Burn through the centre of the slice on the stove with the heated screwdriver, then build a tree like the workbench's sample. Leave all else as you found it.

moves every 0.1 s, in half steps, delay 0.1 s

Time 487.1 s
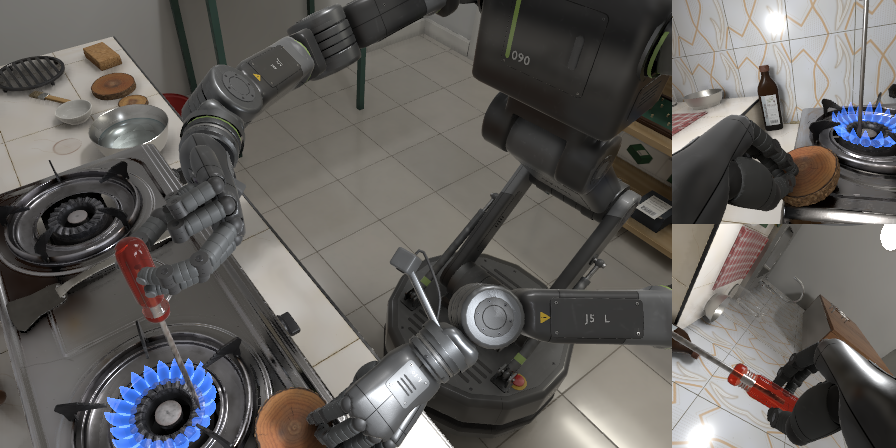C546 R458585320439503421579499439017t515531624i524563625m506563625r490543556l478541551e493595444 L495645314436577500545538581000t514457623i522449626m504450625r487449622l472447609e616619338

hold
hold
hold
hold
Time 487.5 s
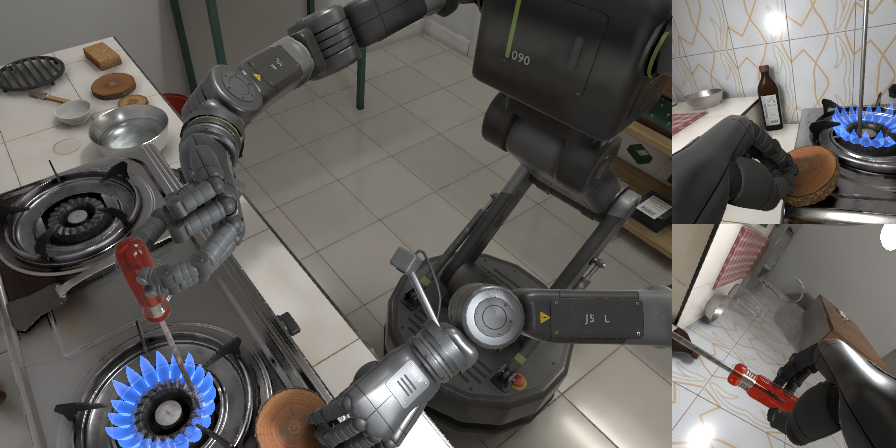C546 R458585320439503421579499439017t515531624i524563625m506563625r490543556l478541551e493595444 L495645314436577500545538581000t514457623i522449626m504450625r487449622l472447609e616619338

hold
hold
hold
hold
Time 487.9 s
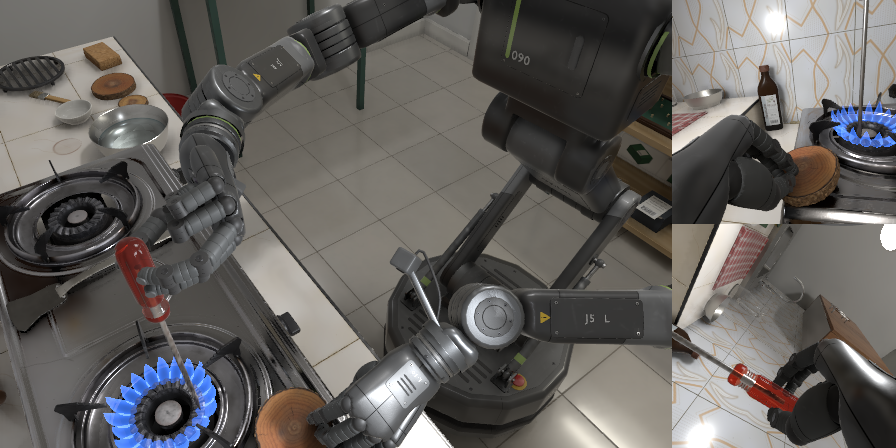C546 R458585320439503421579499439017t515531624i524563625m506563625r490543556l478541551e493595444 L495645314436577500545538581000t514457623i522449626m504450625r487449622l472447609e616619338

hold
hold
hold
hold
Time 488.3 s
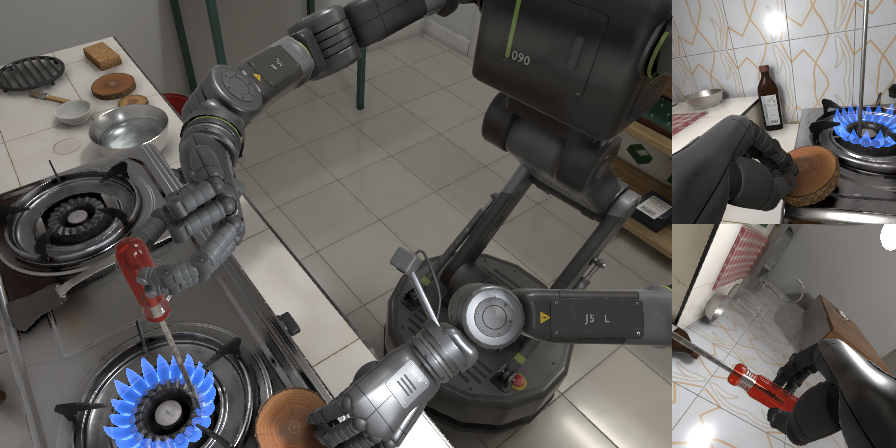C546 R458585320439503421579499439017t515531624i524563625m506563625r490543556l478541551e493595444 L495645314436577500545538581000t514457623i522449626m504450625r487449622l472447609e616619338

hold
hold
hold
hold
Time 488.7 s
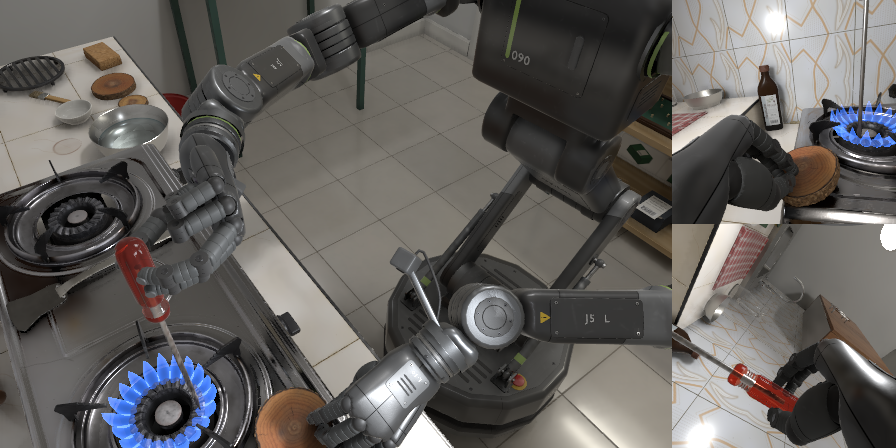C546 R458585320439503421579499439017t515531624i524563625m506563625r490543556l478541551e493595444 L495645314436577500545538581000t514457623i522449626m504450625r487449622l472447609e616619338

hold
hold
hold
hold
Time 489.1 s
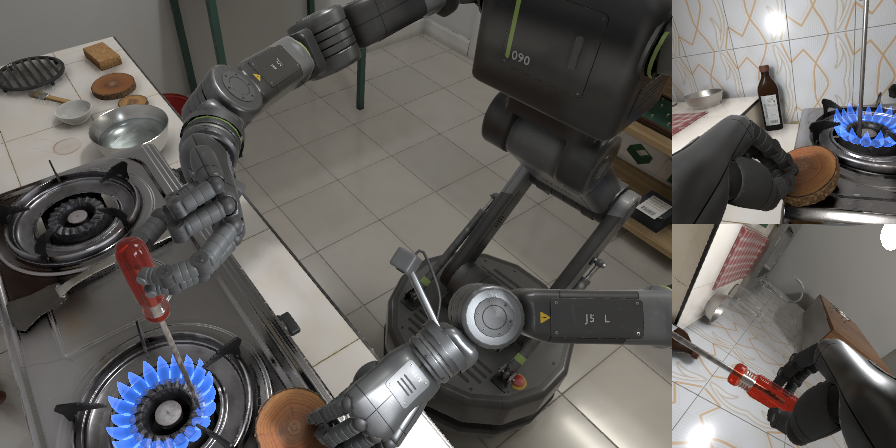C546 R458585320439503421579499439017t515531624i524563625m506563625r490543556l478541551e493595444 L495645314436577500545538581000t514457623i522449626m504450625r487449622l472447609e616619338

hold
hold
hold
hold
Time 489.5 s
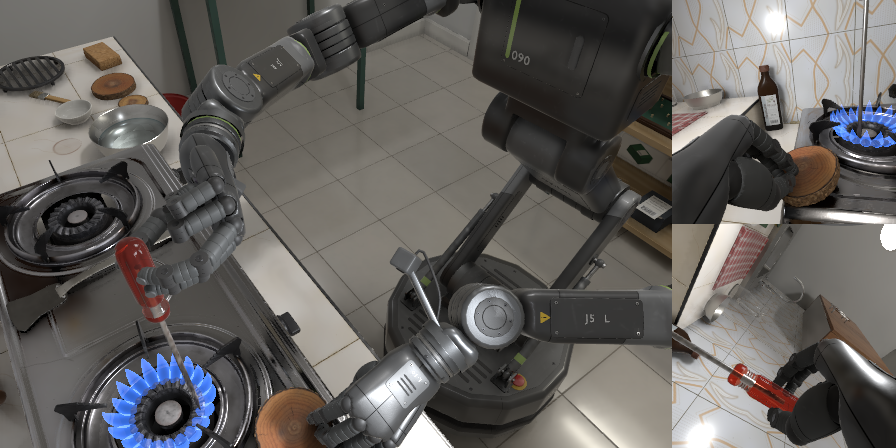C546 R458585320439503421579499439017t515531624i524563625m506563625r490543556l478541551e493595444 L495645314436577500545538581000t514457623i522449626m504450625r487449622l472447609e616619338

hold
hold
hold
hold
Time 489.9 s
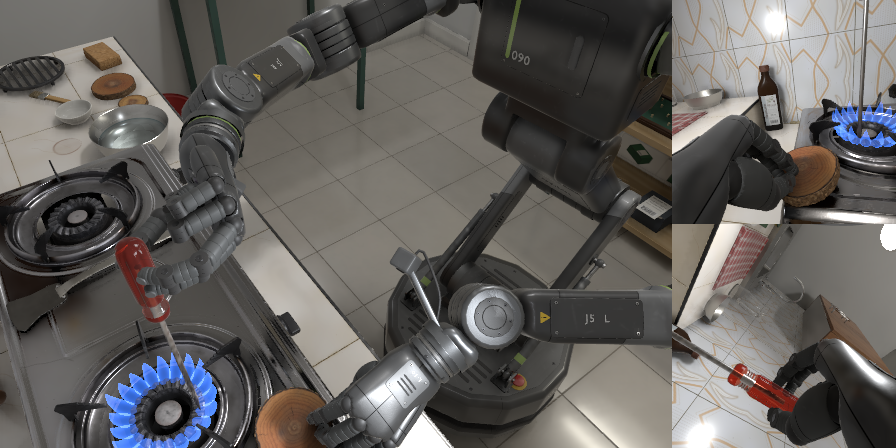C546 R458585320439503421579499439017t515531624i524563625m506563625r490543556l478541551e493595444 L495645314436577500545538581000t514457623i522449626m504450625r487449622l472447609e616619338

hold
hold
hold
hold
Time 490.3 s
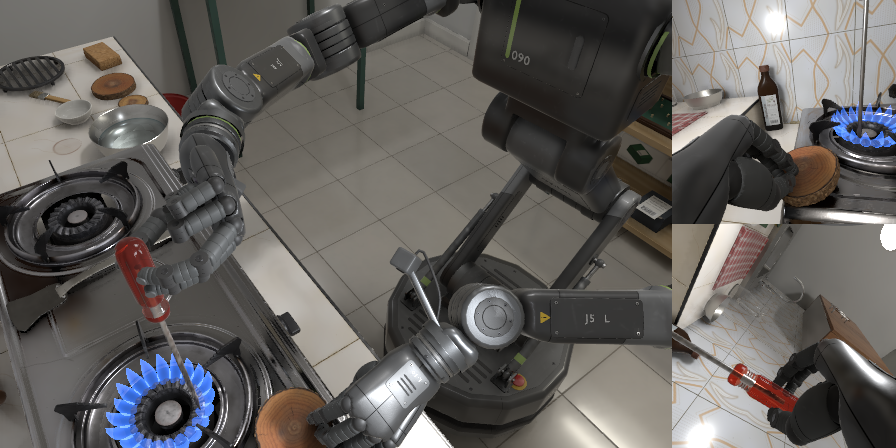C546 R458585320439503421579499439017t515531624i524563625m506563625r490543556l478541551e493595444 L495645314436577500545538581000t514457623i522449626m504450625r487449622l472447609e616619338

hold
hold
hold
hold
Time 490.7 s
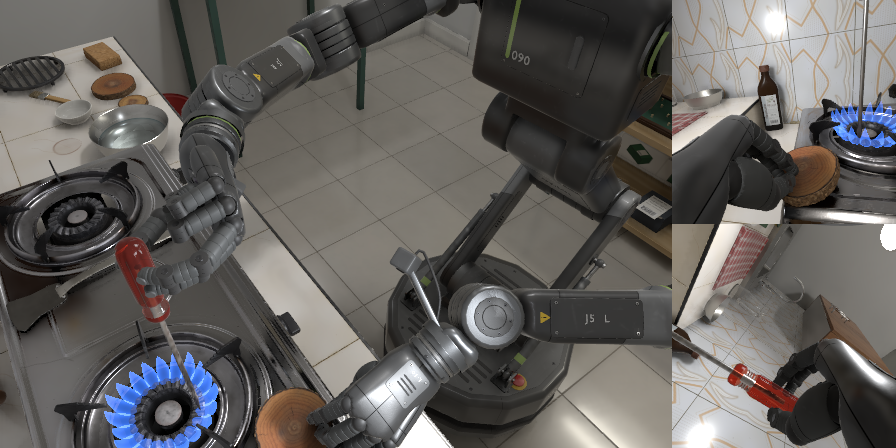C546 R458585320439503421579499439017t515531624i524563625m506563625r490543556l478541551e493595444 L495645314436577500545538581000t514457623i522449626m504450625r487449622l472447609e616619338

hold
hold
hold
hold
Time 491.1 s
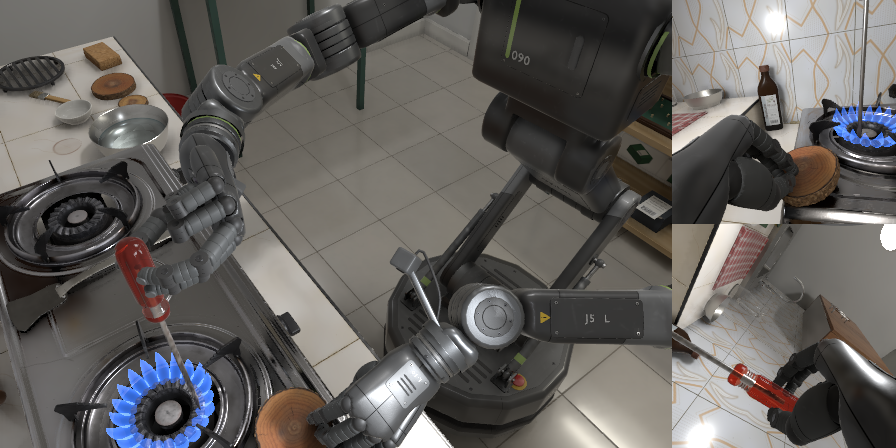C546 R458585320439503421579499439017t515531624i524563625m506563625r490543556l478541551e493595444 L495645314436577500545538581000t514457623i522449626m504450625r487449622l472447609e616619338

hold
hold
hold
hold
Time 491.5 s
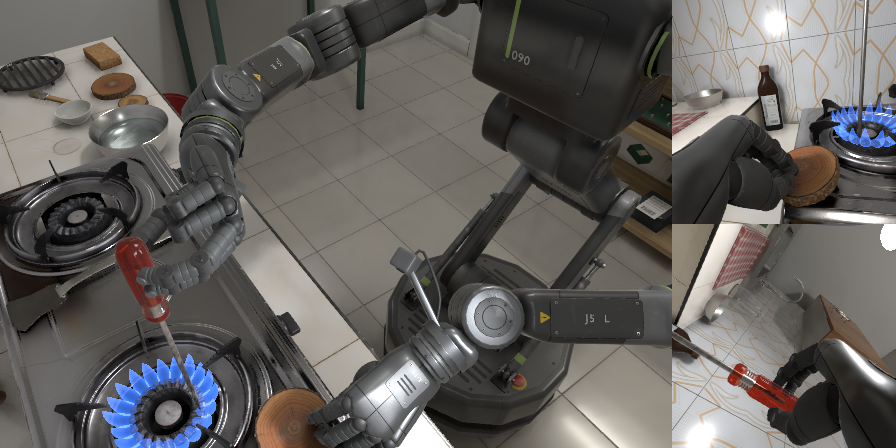C546 R458585320439503421579499439017t515531624i524563625m506563625r490543556l478541551e493595444 L495645314436577500545538581000t514457623i522449626m504450625r487449622l472447609e616619338

hold
hold
hold
hold
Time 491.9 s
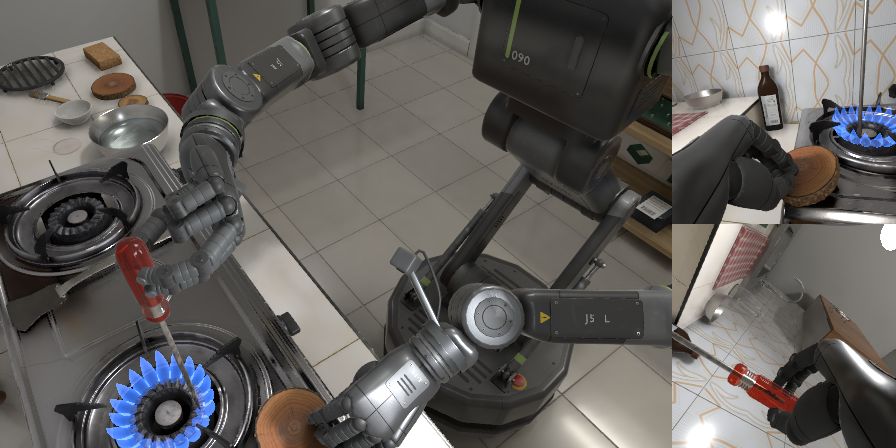C546 R458585320439503421579499439017t515531624i524563625m506563625r490543556l478541551e493595444 L495645314436577500545538581000t514457623i522449626m504450625r487449622l472447609e616619338

hold
hold
hold
hold
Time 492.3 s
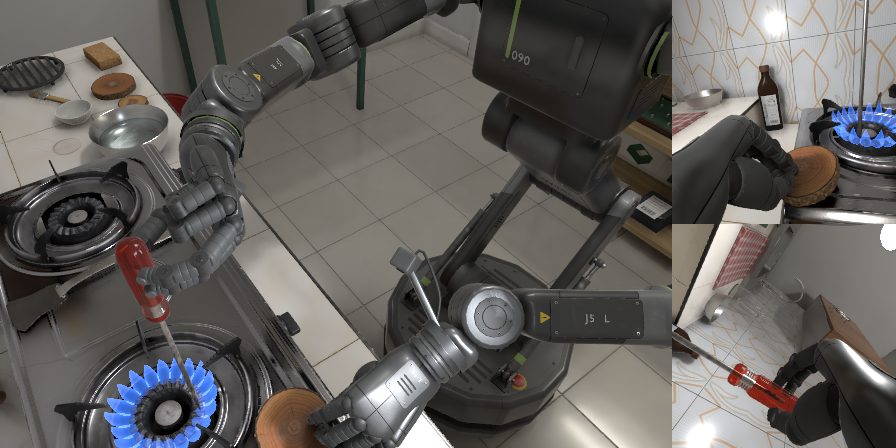C546 R458585320439503421579499439017t515531624i524563625m506563625r490543556l478541551e493595444 L495645314436577500545538581000t514457623i522449626m504450625r487449622l472447609e616619338

hold
hold
hold
hold
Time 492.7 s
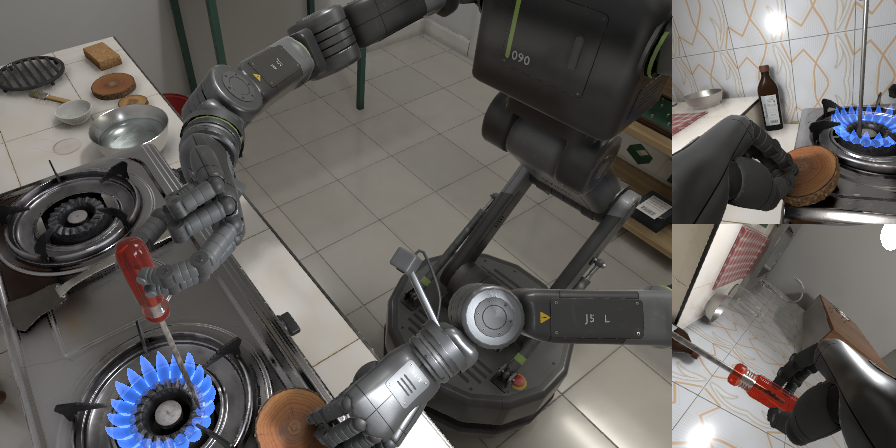C546 R458585320439503421579499439017t515531624i524563625m506563625r490543556l478541551e493595444 L495645314436577500545538581000t514457623i522449626m504450625r487449622l472447609e616619338

hold
hold
hold
Li500501500
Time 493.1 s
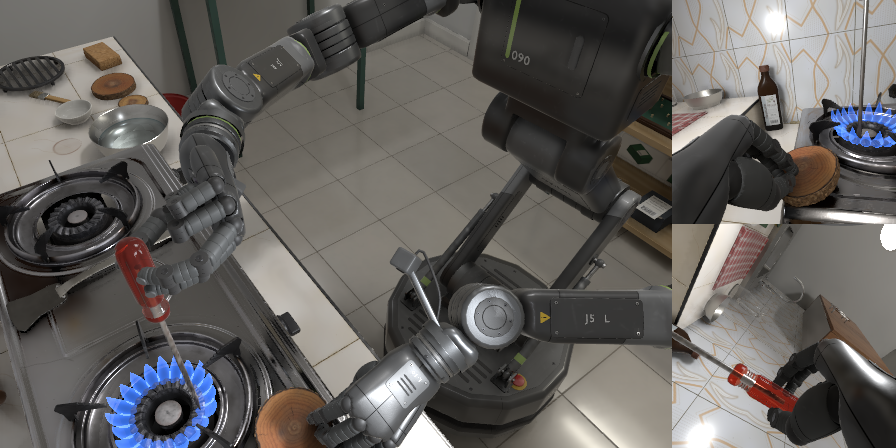C546 R458585320439503421579499439017t515531624i524563625m506563625r490543556l478541551e493595444 L495645314436577500545538581000t514457623i522449626m504450625r487449622l472447609e616619338

hold
hold
hold
Li499502499
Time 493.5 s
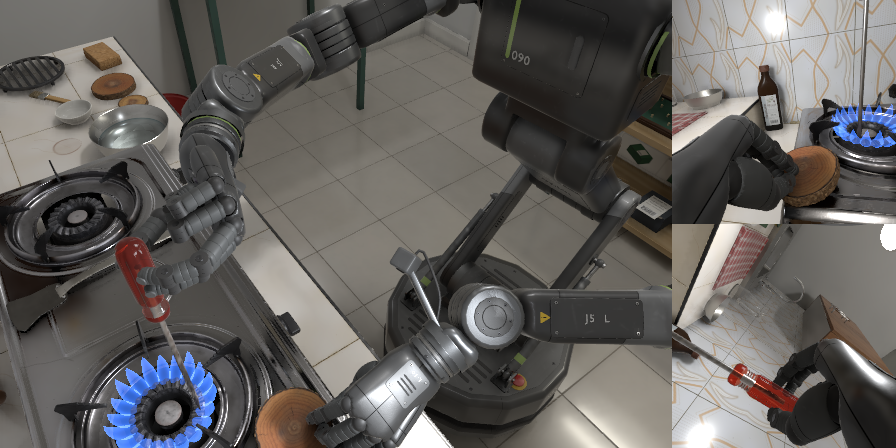C546 R458585320439503421579499439017t515531624i524563625m506563625r490543556l478541551e493595444 L495645314436577500545538581000t514457623i522448626m504450625r487449622l472447609e616619338

hold
hold
hold
hold
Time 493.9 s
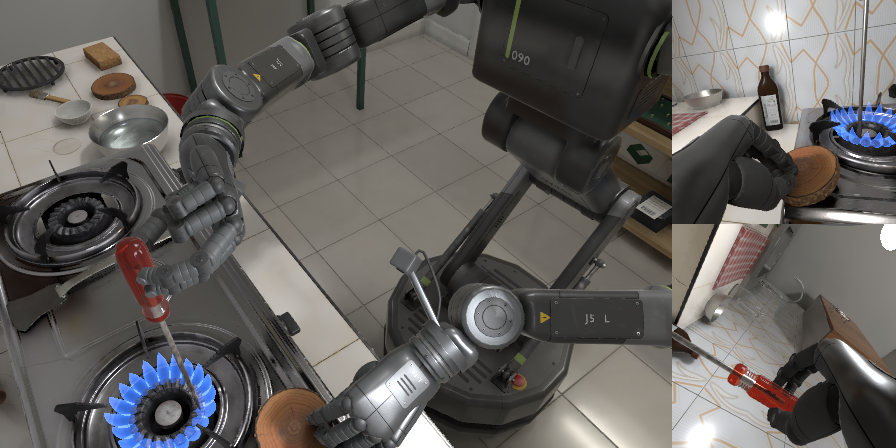C546 R458585320439503421579499439017t515531624i524563625m506563625r490543556l478541551e493595444 L495645314436576500545538581000t514457623i522448626m504450625r487449622l472447609e616619338

hold
hold
hold
hold
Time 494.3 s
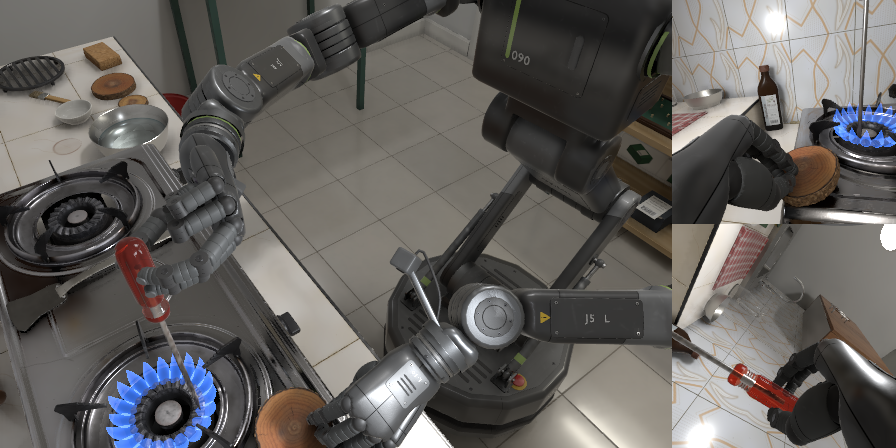C546 R458585320439503421579499439017t515531624i524563625m506563625r490543556l478541551e493595444 L495645314436577500545538581000t514457623i522448626m504450625r487449622l472447609e616619338

hold
hold
hold
hold
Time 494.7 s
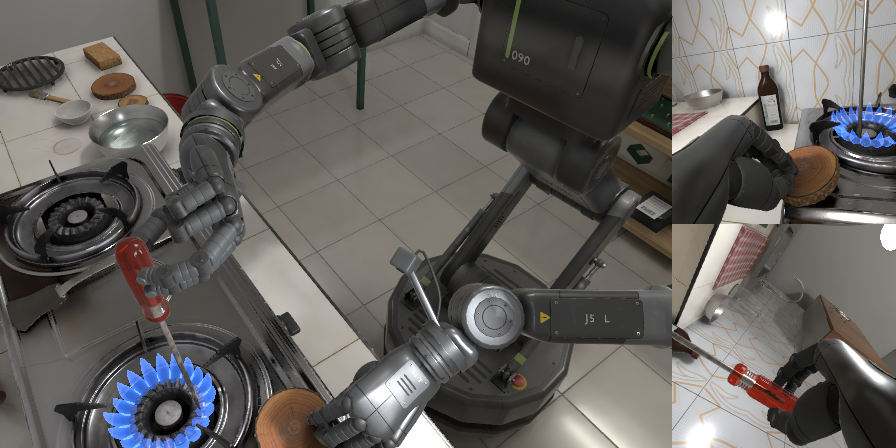C546 R458585320439503421579499439017t515531624i524563625m506563625r490543556l478541551e493595444 L495645314436577500545538581000t514457623i522448626m504450625r487449622l472447609e616619338

hold
hold
hold
hold
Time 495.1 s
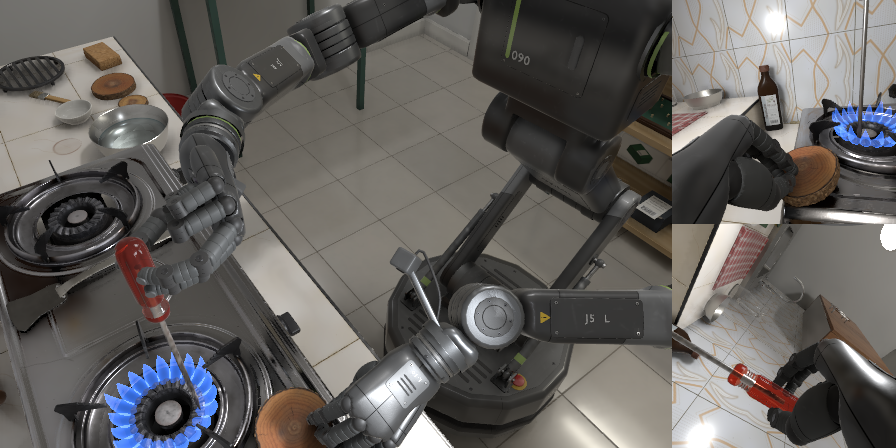C546 R458585320439503421579499439017t515531624i524563625m506563625r490543556l478541551e493595444 L495645314436577500545538581000t514457623i522448626m504450625r487449622l472447609e616619338

hold
hold
hold
hold
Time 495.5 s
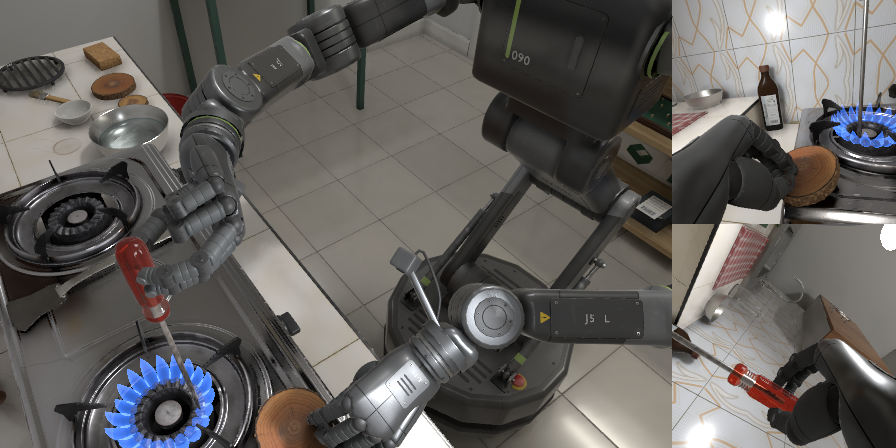C546 R458585320439503421579499439017t515531624i524563625m506563625r490543556l478541551e493595444 L495645314436577500545538581000t514457623i522448626m504450625r487449622l472447609e616619338

hold
hold
Rt502526490i499489497
hold
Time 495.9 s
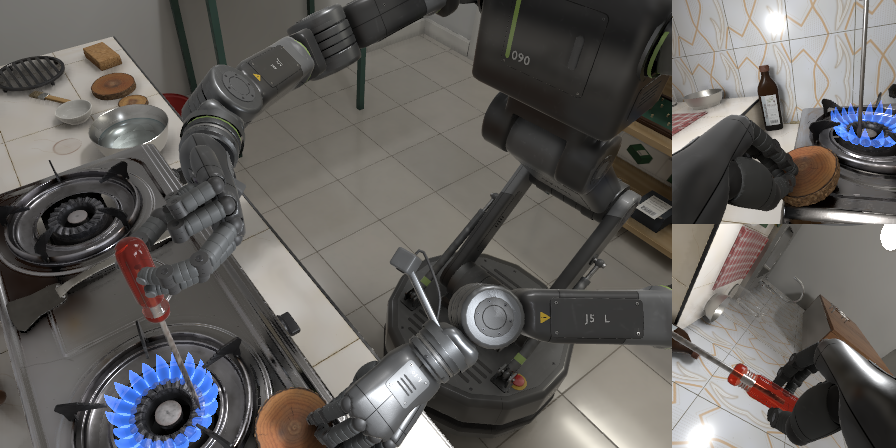C546 R458585320439503421579499439017t515531624i524563625m506563625r490543556l478541551e493595444 L495645314436577500545538581000t514457623i522448626m504450625r487449622l472447609e616619338

hold
hold
hold
hold
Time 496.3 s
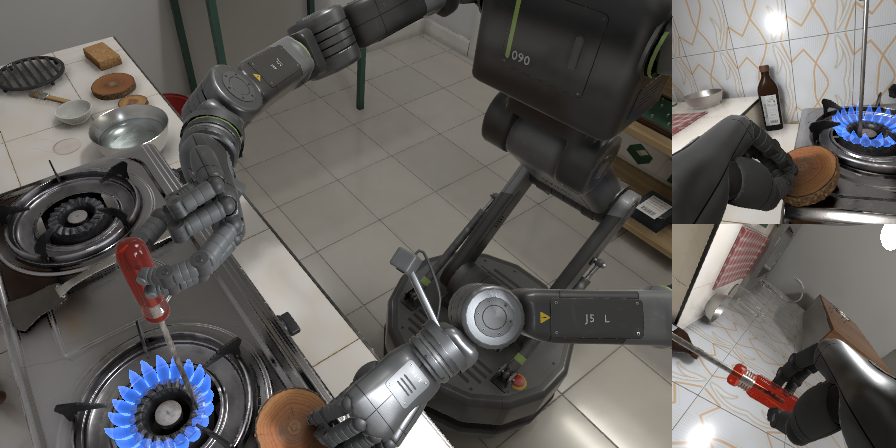C546 R458585320439503421579499439017t515531624i525563626m506563625r490543556l478541551e493595444 L495645314436577500545538581000t514457623i522448626m504450625r487449622l472447609e616619338

hold
hold
hold
hold
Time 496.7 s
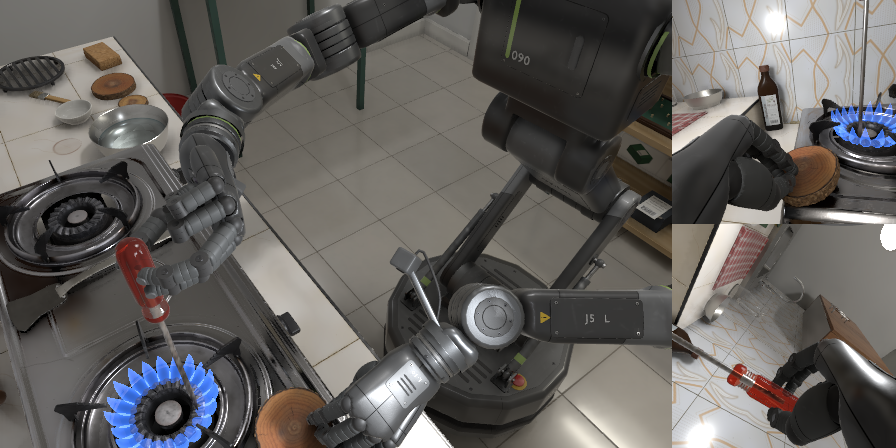C546 R458585320439503421579499439017t515531624i525563626m506563625r490543556l478541551e493595444 L495645314436577500545538581000t514457623i522448626m504450625r487449622l472447609e616619338

hold
hold
hold
hold
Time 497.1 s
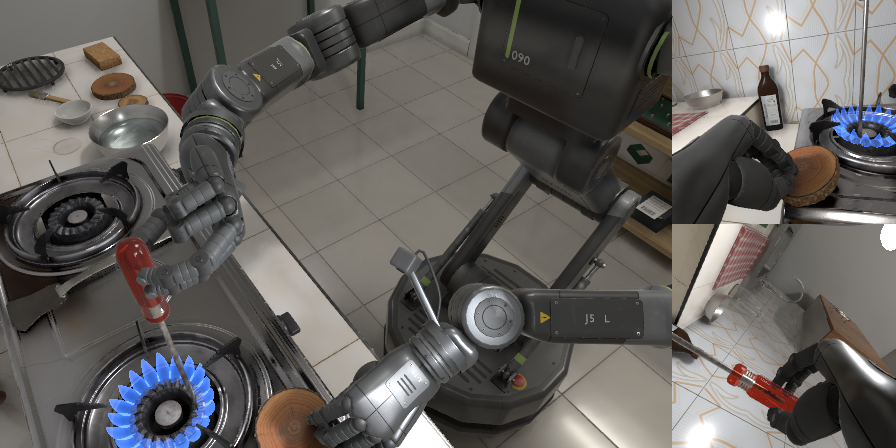C546 R458585320439503421579499439017t515531624i525563626m506563625r490543556l478541551e493595444 L495645314436577500545538581000t514457623i522448626m504450625r487449622l472447609e616619338

hold
hold
hold
hold
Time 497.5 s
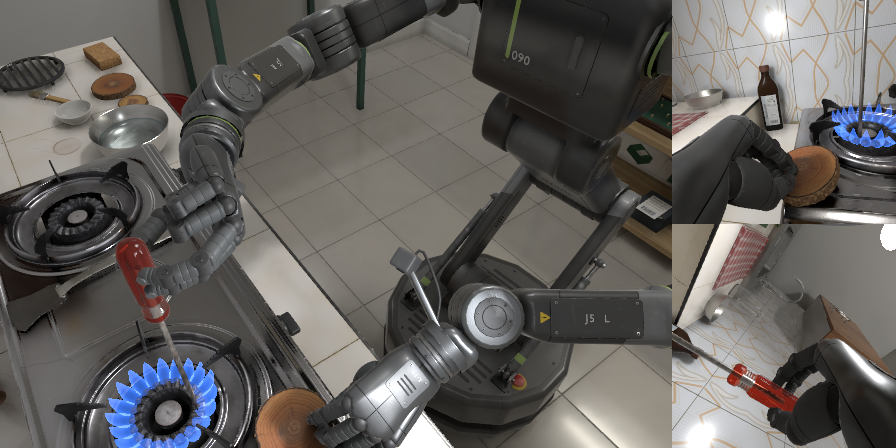C546 R458585320439503421579499439017t515531624i525563626m506563625r490543556l478541551e493595444 L495645314436576500545538581000t514457623i522448626m504450625r487449622l472447609e616619338

hold
hold
hold
hold
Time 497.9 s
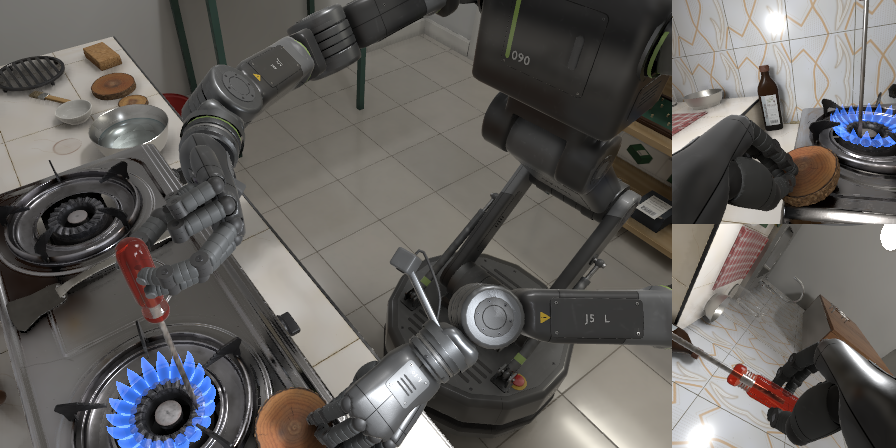C546 R458585320439503421579499439017t515531624i525563626m506563625r490543556l478541551e493595444 L495645314436577500545538581000t514457623i522448626m504450625r487449622l472447609e616619338

hold
hold
hold
hold
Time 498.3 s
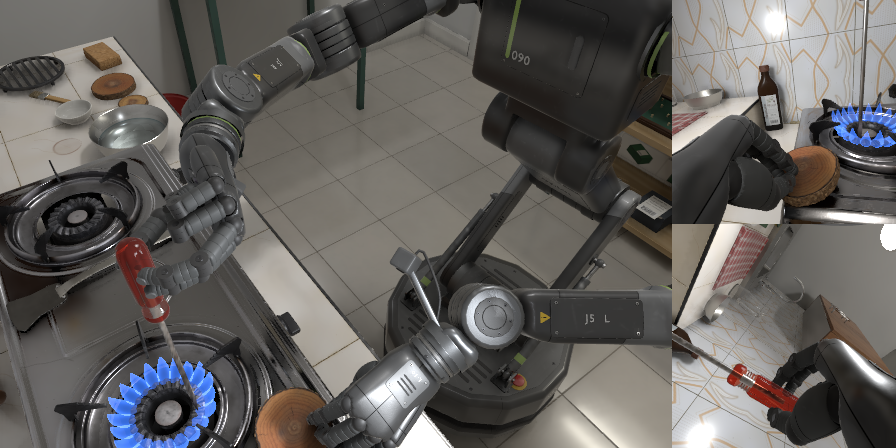C546 R458585320439503421579499439017t515531624i525563626m506563625r490543556l478541551e493595444 L495645314436577500545538581000t514457623i522448626m504450625r487449622l472447609e616619338

hold
hold
hold
hold
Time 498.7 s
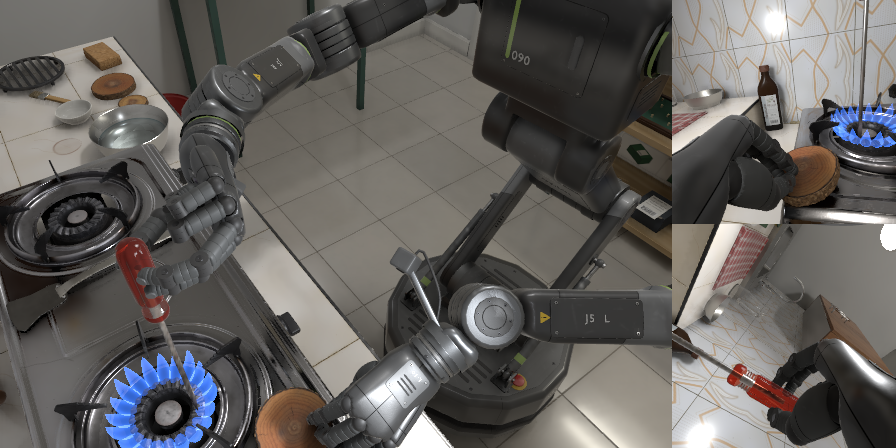C546 R458585320439503421579499439017t515531624i525563626m506563625r490543556l478541551e493595444 L495645314436576500545538581000t514457623i522448626m504450625r487449622l472447609e616619338

hold
hold
hold
hold
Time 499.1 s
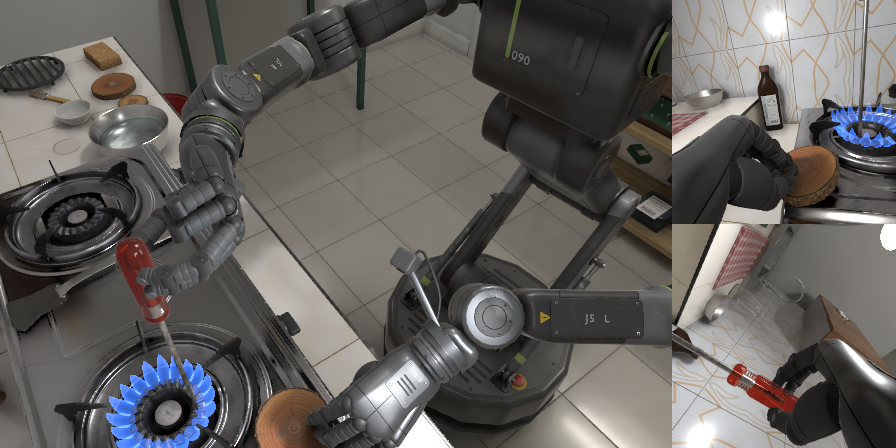C546 R458585320439503421579499439017t515531624i525563626m506563625r490543556l478541551e493595444 L495645314436576500545538581000t514457623i522448626m504450625r487449622l472447609e616619338

Ri497488496
hold
hold
hold
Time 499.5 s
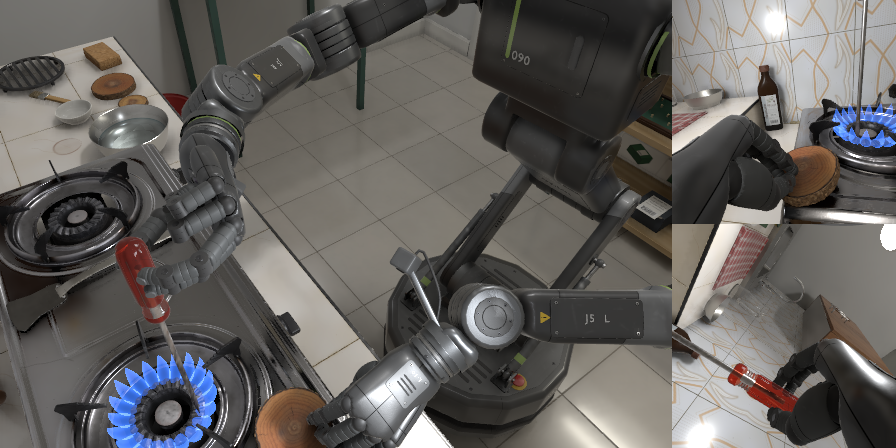C546 R458585320439503421579499439017t515531624i523563626m506563625r490543556l478541551e493595444 L495645314436576500545538581000t514457623i522448626m504450625r487449622l472447609e616619338

hold
hold
hold
hold
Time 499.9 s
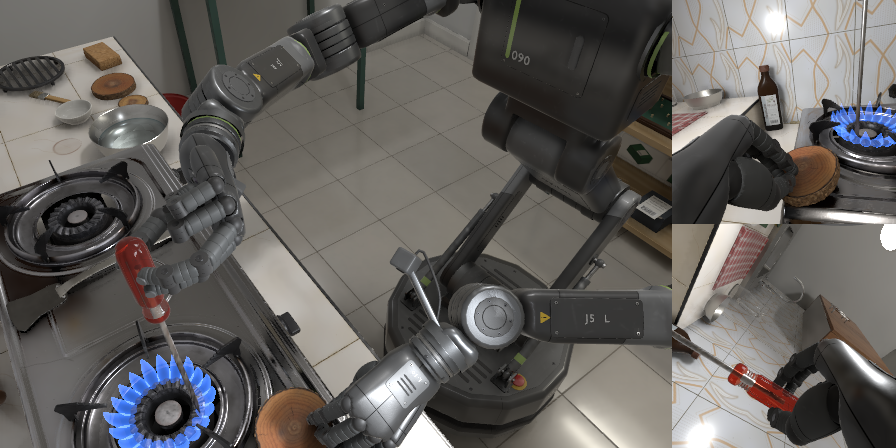C546 R458585320439503421579499439017t515531624i523563626m506563625r490543556l478541551e493595444 L495645314436576500545538581000t514457623i522448626m504450625r487449622l472447609e616619338

hold
hold
R514480502
R530464498500496500500
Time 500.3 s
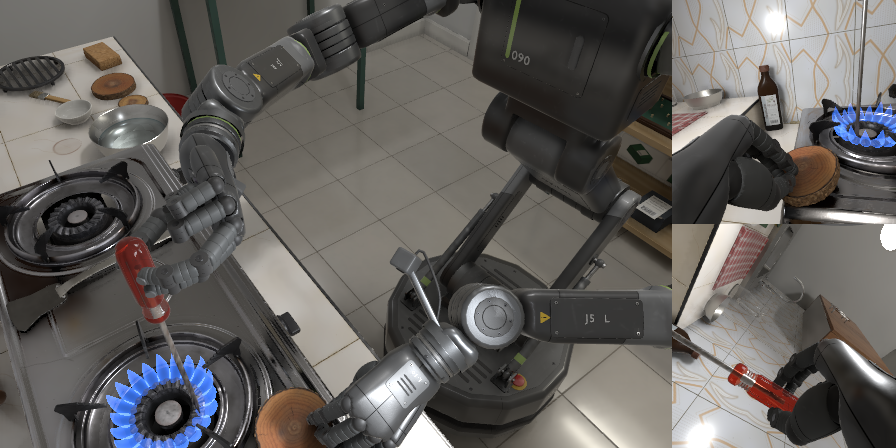C546 R458585320439503421579499439017t515531624i523563626m506563625r490543556l478541551e493595444 L495645314436576500545538581000t514457623i522448626m504450625r487449622l472447609e616619338

R548462494500486500500
R564474491500478500500
R576486489500472500500
R578496489500472500500
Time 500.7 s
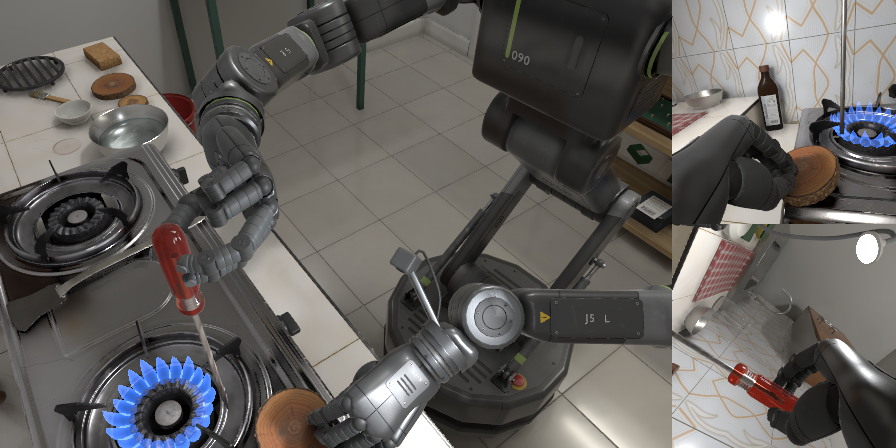C546 R469578318449503414586500449017t515531624i523563626m506563625r490543556l478541551e493592444 L495645314436576500545538581000t514457623i522448626m504450625r487449622l472447609e616619338

R570506489502474500500
R558510491502480500500
R540516494500488500500
R522518500
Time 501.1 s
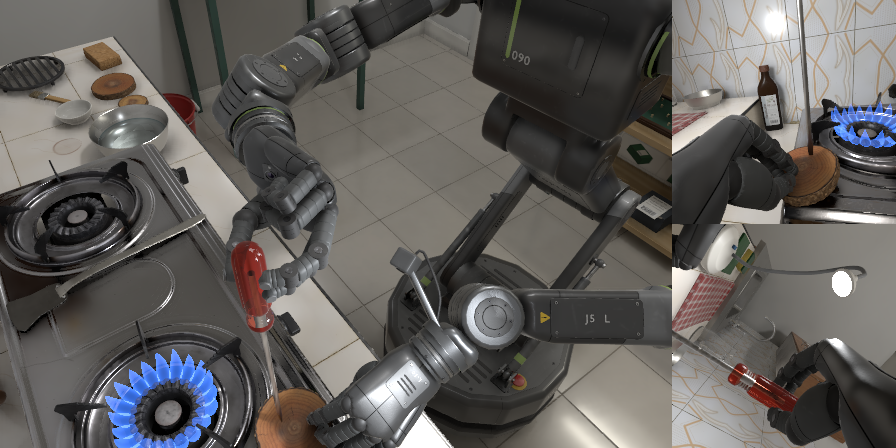C546 R485581314464504407593500464017t515531624i523563626m506563625r490543556l478541551e497594440 L495645314436576500545538581000t514457623i522448626m504450625r487449622l472447609e616619338

R508512502
R502502504
hold
hold
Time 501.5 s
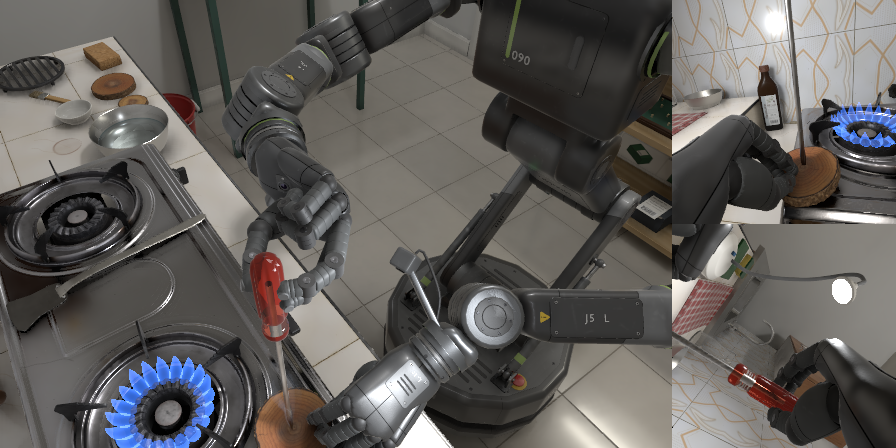C546 R486582314465503407593500465017t515531624i523563626m506563625r490543556l478541551e497596441 L494645314436577500545538581000t514457623i522448626m504450625r487449621l472447609e616619338

Lt500500499
hold
hold
hold
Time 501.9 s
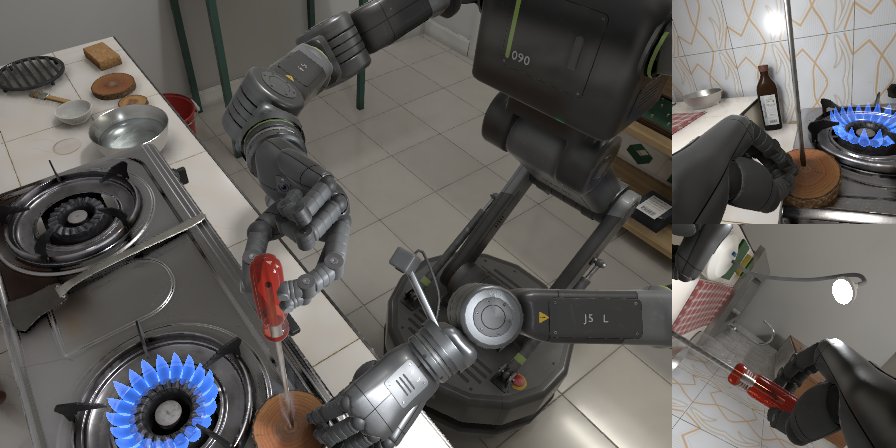C546 R486583314465504407593500464017t515531624i523563626m506563625r490543556l478541551e497596441 L494645314436576500545538581000t514458622i522449626m504450625r487450622l472447609e615619338

R500498504 Lt500499500
R500502504
R500506502
R500508502
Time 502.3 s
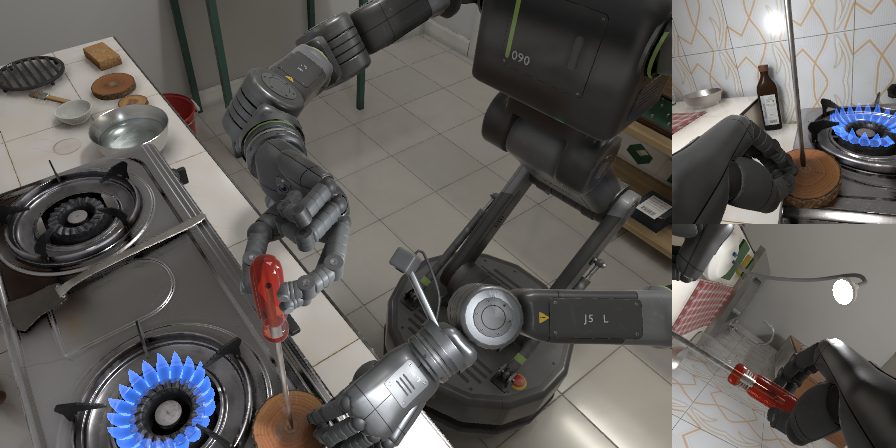C546 R486583314465504407593500464017t515531624i523563626m506563625r490543556l478541551e497596441 L494645314435576500545538581000t514458622i522449626m504450625r487450622l472447609e615619338

R500508504
R500510504
R500510504
R500510502 Lt500499500
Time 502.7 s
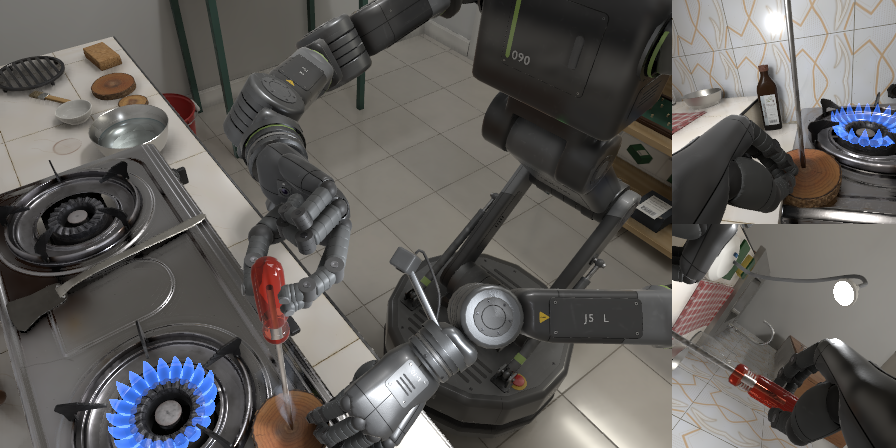C546 R486584314464503407593500464017t514531624i523563626m506563625r490543556l478541551e497597441 L494645314435576500545538581000t514458622i522449626m504450625r487449622l472447609e615619338

hold
hold
R498500502
R498492502
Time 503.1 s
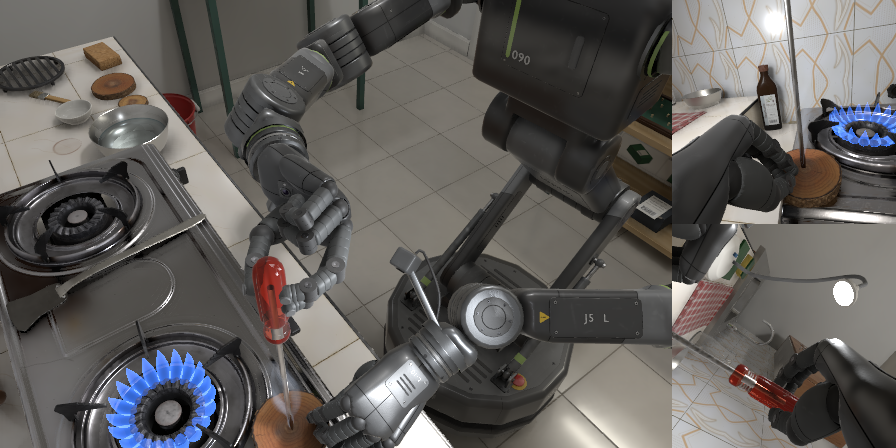C546 R486584314465503407593500464017t514531624i523563626m506563625r490543556l478541551e497598441 L494645314435576500545538581000t514458623i522449626m504450625r487449622l472447609e615619338

R498490502
R500488504
R500490504 Li500502499
R500492504
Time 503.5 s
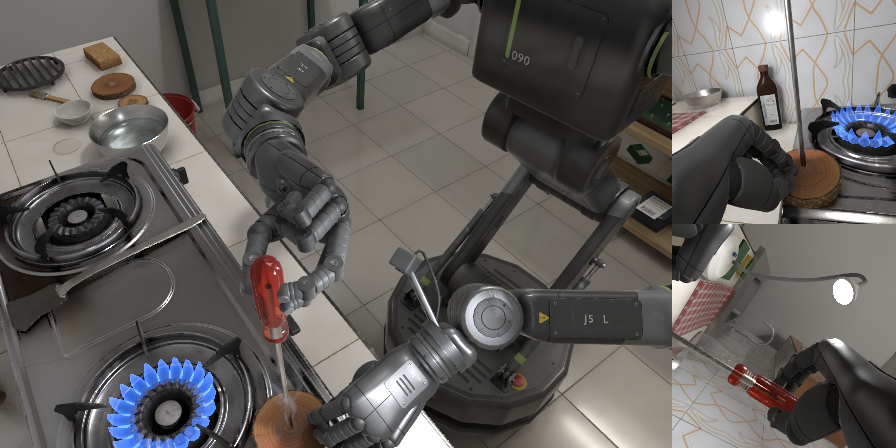C546 R486583314465504407593500465017t515531624i523563626m506563625r490543556l478541551e497596441 L494645314435576500545538581000t514458623i522449626m504450625r487450622l472447609e615619338

hold
hold
hold
R502498504
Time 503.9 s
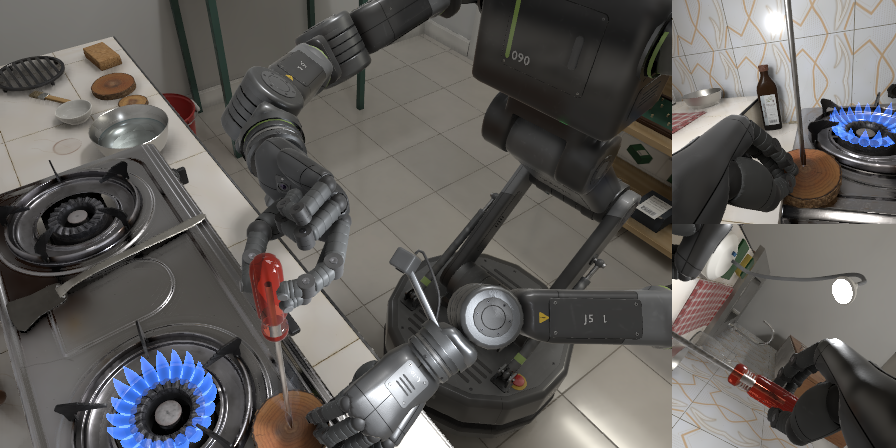C546 R486583314465504407593500465017t515531624i523563626m506563625r490543556l478541551e497596441 L494645314435576500545538581000t514458623i522449625m504450625r487450622l472447609e616619338

R504502506
R504508504
R502510504
R500510502
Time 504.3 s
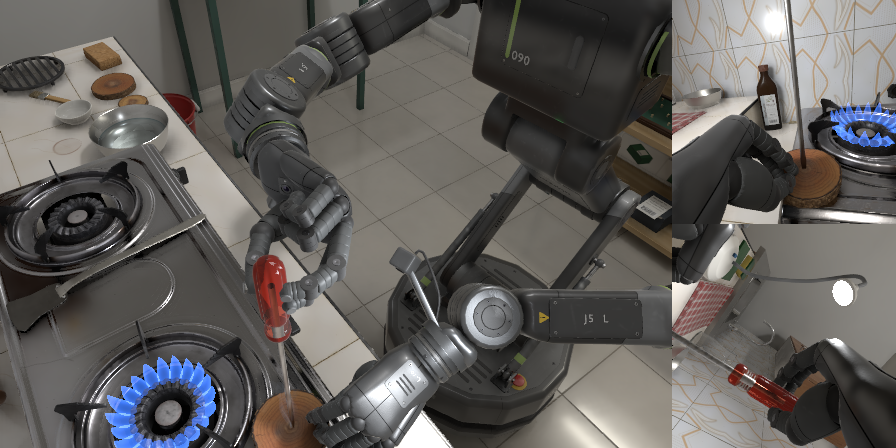C546 R486584314464504407593500464017t515531624i523563626m506563625r490543556l478541551e496597441 L494645314435576500545538581000t514458623i522449625m504450625r487450622l472447609e616619338

R500510504
R500510502
R498510502 Li499503500
hold
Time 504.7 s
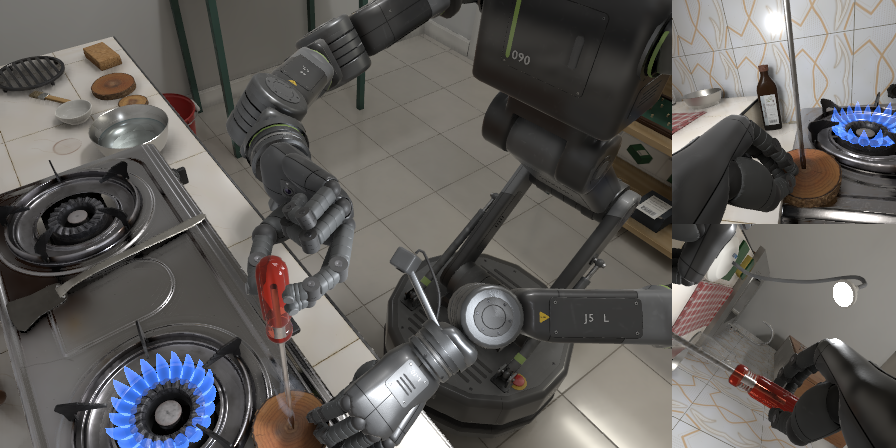C546 R487584315465503407593500465017t514531624i523563625m506563625r490543556l478541551e497598441 L494645314435576500545538581000t514458623i522449626m504450625r487449622l472447609e615619338

hold
Lt500498500
hold
hold
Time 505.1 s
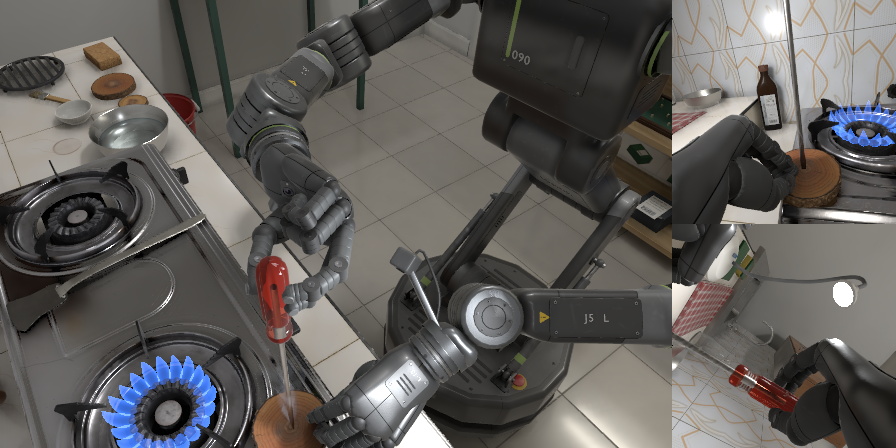C546 R487584315465503407594500465017t514531624i523563625m506563625r490543556l478541551e497598441 L494645314435576500545538581000t514458623i522449626m504450625r487449622l472447609e615619338

hold
hold
hold
hold
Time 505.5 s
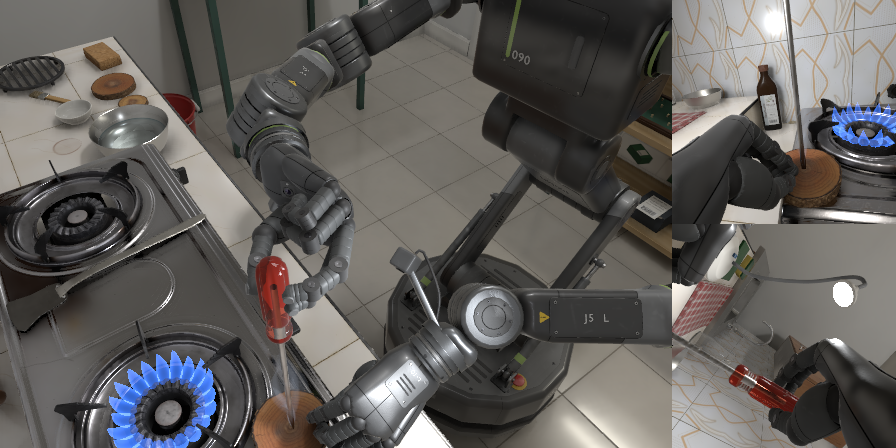C546 R487584315465503407594500465017t514531624i523563625m506563625r490543556l478541551e497598441 L494645314435576500545538581000t514458623i522449626m504450625r487449622l472447609e615619338

hold
Rt504525490i499488496
hold
hold
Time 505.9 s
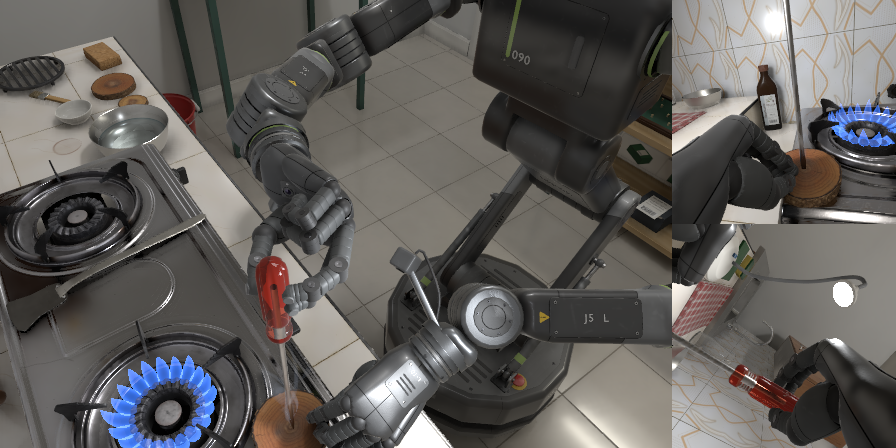C546 R487584315465503407594500465017t514531624i523563625m506563625r490543556l478541551e497598441 L494645314435576500545538581000t514458623i522449626m504450625r487449622l472447609e615619338

Lt500499499i500502499
hold
hold
hold
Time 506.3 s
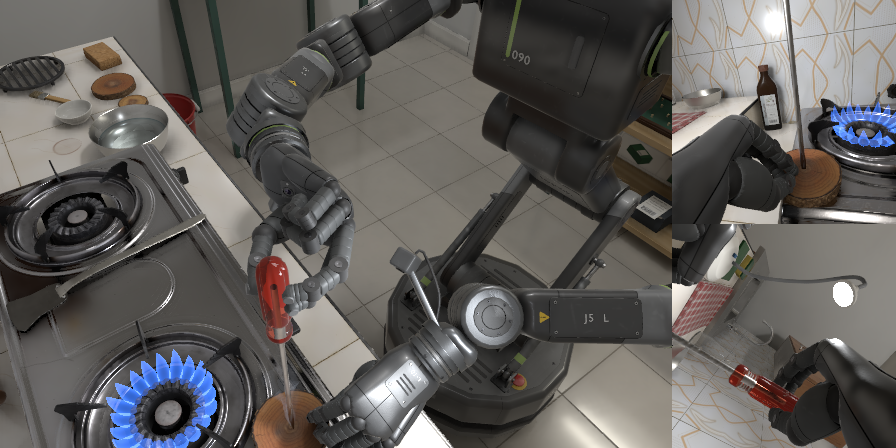C546 R487584315465503407594500465017t514531624i523563625m506563625r490543556l478541551e497598441 L494645314435576500545538581000t514458623i522449626m504450625r487449622l472447609e615619338

hold
hold
hold
hold
